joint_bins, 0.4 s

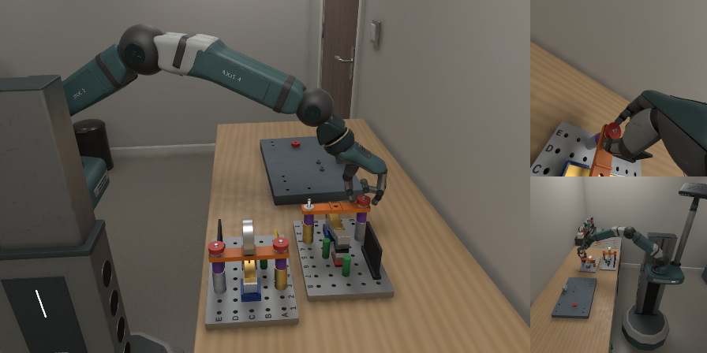R joints 104 51 62 30 2, -107 -722 127, 2 -1 -100, -28 -96 0, 18, tips 16 23 124, 15 70 126, 6 43 73. Torso joints 620. Base. Camera -880 -468 596, 88 -5 -46, -6 -100 -2

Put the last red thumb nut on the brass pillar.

128 128 128 128 128 60 128 125 128 128 130 128 128 128 128 128 128 128 128
